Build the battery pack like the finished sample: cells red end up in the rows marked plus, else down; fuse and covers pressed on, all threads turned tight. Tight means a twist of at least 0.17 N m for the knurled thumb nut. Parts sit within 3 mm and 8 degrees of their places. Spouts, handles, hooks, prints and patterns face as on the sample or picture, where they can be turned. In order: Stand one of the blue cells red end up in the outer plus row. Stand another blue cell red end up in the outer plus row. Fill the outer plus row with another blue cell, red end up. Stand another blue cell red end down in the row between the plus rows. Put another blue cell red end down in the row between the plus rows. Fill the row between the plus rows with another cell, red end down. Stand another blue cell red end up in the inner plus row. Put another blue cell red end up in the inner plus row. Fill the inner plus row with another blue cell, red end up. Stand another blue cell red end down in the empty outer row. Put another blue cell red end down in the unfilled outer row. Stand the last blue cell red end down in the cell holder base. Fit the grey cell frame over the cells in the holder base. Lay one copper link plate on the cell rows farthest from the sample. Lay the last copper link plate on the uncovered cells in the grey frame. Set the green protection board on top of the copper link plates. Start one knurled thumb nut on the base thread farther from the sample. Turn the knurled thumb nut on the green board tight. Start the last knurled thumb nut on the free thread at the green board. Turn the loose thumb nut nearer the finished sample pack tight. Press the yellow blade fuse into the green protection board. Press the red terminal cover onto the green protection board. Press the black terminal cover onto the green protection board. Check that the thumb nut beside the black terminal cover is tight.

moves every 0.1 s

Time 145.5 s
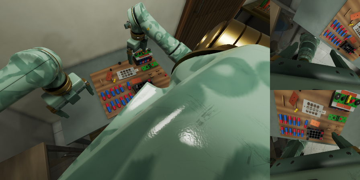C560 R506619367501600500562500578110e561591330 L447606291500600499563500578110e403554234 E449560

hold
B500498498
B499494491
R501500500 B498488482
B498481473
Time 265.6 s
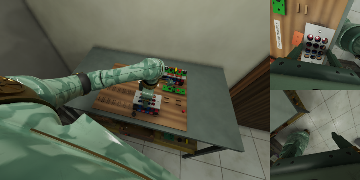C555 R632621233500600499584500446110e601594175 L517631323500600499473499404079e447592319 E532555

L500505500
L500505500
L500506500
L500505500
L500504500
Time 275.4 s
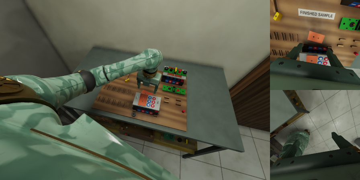C555 R632621233500600499584500446110e601594175 L518633340499600499592500461083e450590321 E532555

L506533514501506500500e512513488
L502531507501503499500
L501524503
L500514501501501500500
L500506499
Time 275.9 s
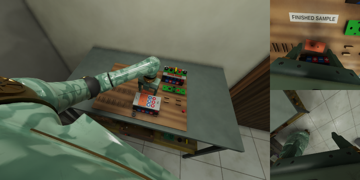C555 R632621233500600499584500446110e601594175 L520647344500600499590500456084e454594316 E532555

hold
hold
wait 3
L499500500
hold
hold
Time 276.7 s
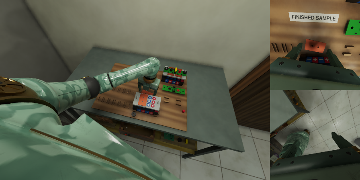C555 R632621233500600499584500446110e601594175 L520647344500600500590500456084e454594316 E532555

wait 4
L500501500
L500503500
L500506500
L500508499
L500507499
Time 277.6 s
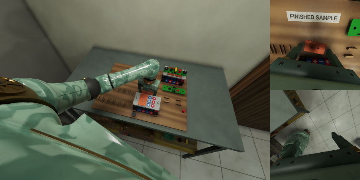C555 R632621233500600499584500446110e601594175 L520650344499600500590500456084e455595315 E532555

L500505500
hold
L500500500500500499460
L500499500500500499460
L499500500500500500460
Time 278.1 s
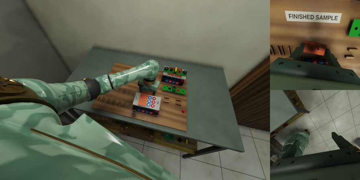C555 R632621233500600499584500446110e601594175 L520651345500600500590500456071e454595315 E532555

L499500500500500500490
L500498500500500500490
L500492500500500500490
L500483500
L499467500
L500452498500502500500
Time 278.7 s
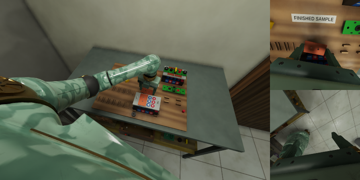C555 R632621233500600499584500446110e601594175 L520641344501600500589500455071e453593317 E532555

L501450493500511500500
L501457487500522501500
L502473481499532501500e501491507
L503486477499538501500e502500500
L504496475500541500500e503506495
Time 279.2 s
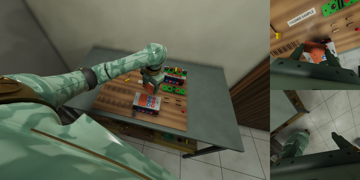C555 R632621233500600499584500446110e601594175 L521625336500600500555500417071e453588322 E532555

L503501476500541500500
L503503476500541500500e500502498
L503504477500540500500
L502506479500537500500
L502508481500532500500
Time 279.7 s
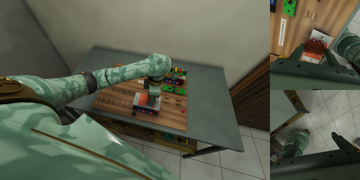C555 R632621233500600499584500446110e601594175 L523628323500600500485500401071e453591320 E532555

L502511488500519500500
L501512496500507500500
L500508500e501507492
L499502500500500500500
hold
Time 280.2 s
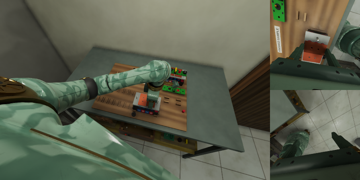C555 R632621233500600499584500446110e601594175 L523632321500600499473499404071e454595316 E532555

hold
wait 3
L500500500
L501501500
L501503500
L500504500
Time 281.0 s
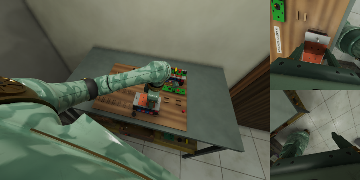C555 R632621233500600499584500446110e601594175 L523633322500600499473499404071e454595315 E532555

L500503499
L500501499
hold
hold
L499500500500500499510
L499500500500500499507
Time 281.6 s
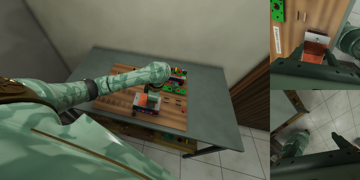C555 R632621233500600499584500446110e601594175 L523633321500600499473499404072e453596315 E532555

L500500500500500500500
hold
L500495500
L500487500500501500500
L501475503500506500500
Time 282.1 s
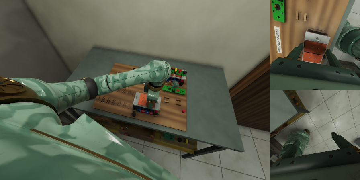C555 R632621233500600499584500446110e601594175 L523632321500600499473499404078e454594316 E532555

L503463509500514500500e504469529
L503464511500518501460e504467528
L502478509500515501460e503476518
L501490506500510500466e501487509
hold
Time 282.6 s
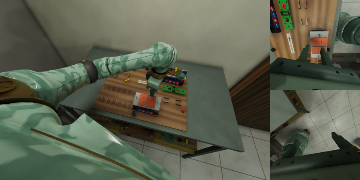C555 R632621233500600499584500446110e601594175 L525618326500600500450499413033e455582327 E532555

hold
hold
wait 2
B500502496
B498509484
B496518468
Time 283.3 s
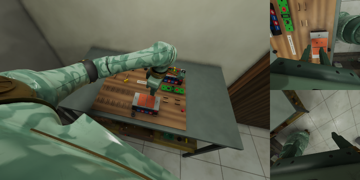C555 R632621233499600499584500446110e602594176 L524618326500600499450499414030e454582326 E532555

B495527453
B495534442
B495538434
B495539431
B494537434
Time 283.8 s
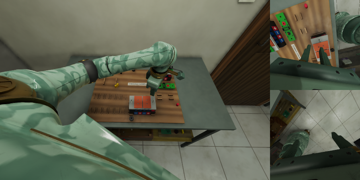C555 R633621233500600499584500446110e604594177 L525618326500600499450499414030e455582325 E532555

B494534441
B495528452
B497519467
B499509484
hold
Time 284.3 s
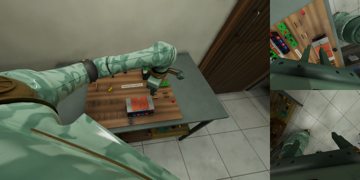C555 R633621233500600499584500446110e601594175 L525618326500600499450499414030e456582327 E532555

hold
hold
hold
hold
hold
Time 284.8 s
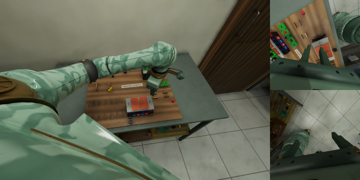C555 R632621233500600499584500446110e601594175 L525618326500600499450499414030e455582327 E532555

L503505508500496500518
L506511518500490500500
L511519531500484500500
L516525542500479500500
L517529546500476500500
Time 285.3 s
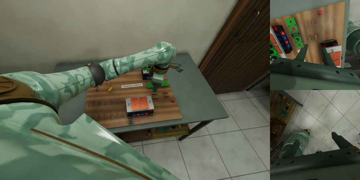C555 R632621233500600499584500446110e601594175 L531627341499600499474498403048e461584324 E532555

L517529547501475499500
L516528545501476499500
L515527540501479499500
L511522528502485499500
L506516517502491500500
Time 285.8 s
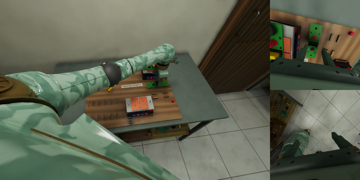C555 R632621233500600499584500446110e601594175 L538641361500600499510499401048e477581322 E532555

L502508508502495500500
L501502503501498499500
hold
hold
hold
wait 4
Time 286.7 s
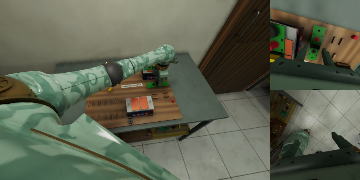C555 R632621233500600499584500446110e601594175 L538642362500600500513500401048e479580321 E532555

L500502499
L500504499
L500507499
L500509500
L500509500500501500500
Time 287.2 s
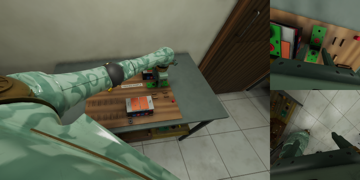C555 R632621233500600499584500446110e601594175 L538646362500600500513500401048e480580321 E532555

L500506499
hold
L499500500501500500460
L499499500501500500460
L500500500500500500465
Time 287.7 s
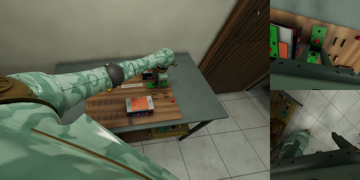C555 R632621233500600499584500446110e601594175 L538647362500600500512500401035e480581320 E532555

L500500500
L500499500
L499493499
L497485497
L489479484
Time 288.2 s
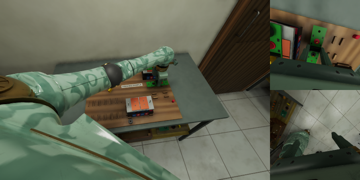C555 R632621233500600499584500446110e601594175 L538643361501600500512500401035e478581321 E532555

L479476470
L471476462
L469478458
L469479456
L468480455
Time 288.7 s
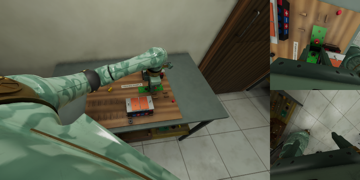C555 R632621233500600499584500446110e601594175 L522631340501600501512501401035e455589321 E532555

L468481456
L470482457
L472487460e473492503
L476493466e478496500
L485501479
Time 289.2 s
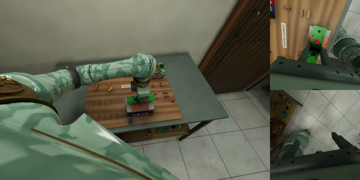C555 R632621233500600499584500446110e601594175 L508624320500600500512500401035e438586323 E532555

L495507492
L500506498
L500502500
hold
hold
hold
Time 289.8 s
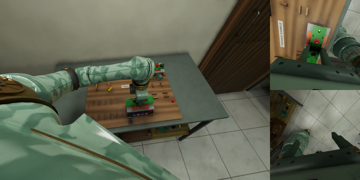C555 R632621233500600499584500446110e601594175 L507626319500600500512500401035e437587322 E532555

hold
hold
L500500499500499500500
L501502500
L501503500
L501504500
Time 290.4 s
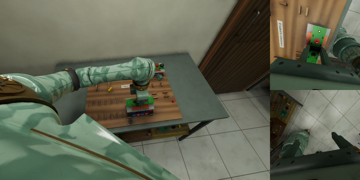C555 R632621233500600499584500446110e601594175 L507627319500600500513500401035e437588321 E532555

L500505500
L499506499
L499506499
L500505500
L500505500
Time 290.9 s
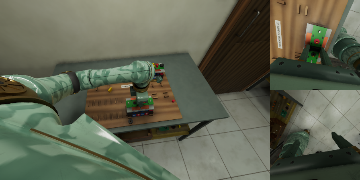C555 R632621233500600499584500446110e601594175 L507630319500600499513500401035e437589320 E532555

L500505500
L500504500
L500503500
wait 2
L500500500
hold
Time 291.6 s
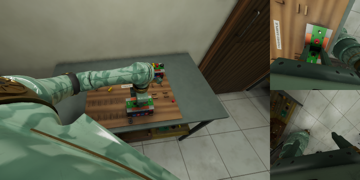C555 R632621233500600499584500446110e601594175 L508632319500600499513499401035e437591319 E532555

hold
hold
L500500500500500500510
L500500500500500500507
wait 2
L499497499
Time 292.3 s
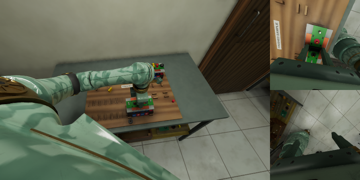C555 R632621233500600499584500446110e601594175 L508632319500600499513499401042e437591319 E532555

L499491498500498500500
L497487496500492500500
L493488489500478500500
L489490482500466500494
L486491479500459500500e489490505
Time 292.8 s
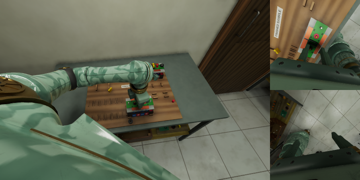C555 R632621233500600499584500446110e601594175 L505626314500600500542500409036e435586322 E532555

L486492479499458500500e489492503
L486495479499458500500e490492503
L486501479499458500500e490495501
L487513480499459500500e489504494
L489525483500465500500e488512486
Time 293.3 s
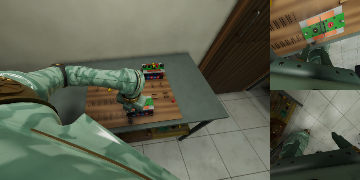C555 R632621233500600499584500446110e601594175 L497627303500600499594500465036e429583322 E532555

L493537488500477500500e488518479
L497542494500489500500e490520477
L499536498
L500524500
L500511500500500499500
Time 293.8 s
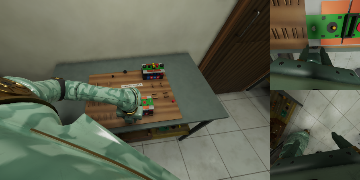C555 R632621233500600499584500446110e601594175 L495645300499600499599501486036e425592313 E532555

hold
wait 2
L500500500
hold
hold
L500501500
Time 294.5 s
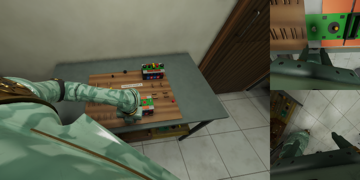C555 R632621233500600499584500446110e601594175 L495646300500600499599500487036e424592312 E532555

L500504500
L500507500
L500508500
L500507499
L500505500
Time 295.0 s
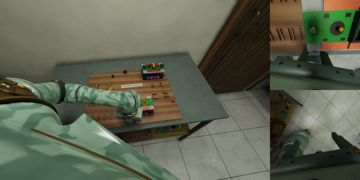C555 R632621233500600499584500446110e601594175 L495650300500600499599500487036e424593311 E532555

hold
L500500500500500500464
hold
hold
hold
hold
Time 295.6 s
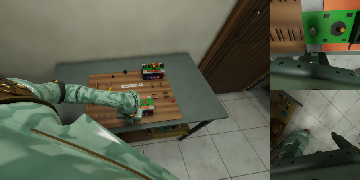C555 R632621233500600499584500446110e601594175 L495650300500600499599500487023e424593311 E532555

L499494500
L499485500
L500471500
L500459500
L499451504500503501500
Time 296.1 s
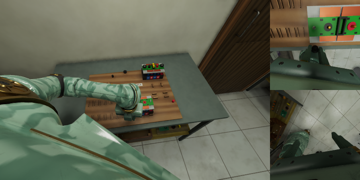C555 R632621233500600499584500446110e601594175 L495638300500600500599499487023e425589316 E532555

L498451509500509501500
L497462521500519501500e500477518
L495478531499528501500e492485508
L495491534499530500500
L496501530500527500500
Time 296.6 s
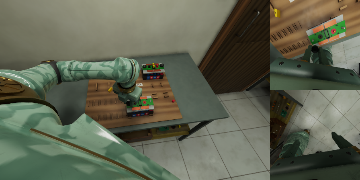C555 R632621233500600499584500446110e601594175 L494622314500600498585499447023e424579323 E532555

L497508518501516500500
L499511506501506500500
L499508500
hold
L500500499
hold
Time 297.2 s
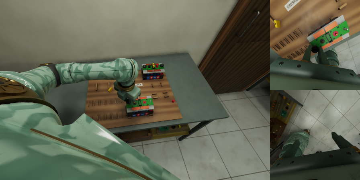C555 R632621233500600499584500446110e601594175 L493626317500600499579500439023e422581321 E532555

hold
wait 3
L500501500
L500502500
L500503500
L500505500
